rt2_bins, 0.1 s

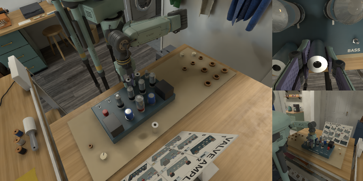R 501 -174 103, 0 0 -100, -26 -97 0, 27. Base. Camera 925 -458 655, -50 38 -77, 71 70 -12

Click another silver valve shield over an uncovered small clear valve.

0 128 128 128 128 128 128 175 128 128 128
